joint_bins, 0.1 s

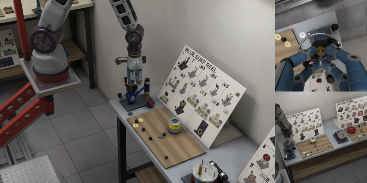R joints 36 25 132 0 23 -111, 569 -233 120, 0 0 -100, 27 96 0, 15, tips 19 -16 146, 18 15 146, -18 5 145, -18 -5 145. Torso joints 481. Base. Camera -119 -1538 1105, 39 72 -58, 88 -47 1

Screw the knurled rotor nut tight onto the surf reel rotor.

130 128 128 128 128 168 0 128 128 128 128 128 128 128 128 128 128 128 128 128 128 128 128
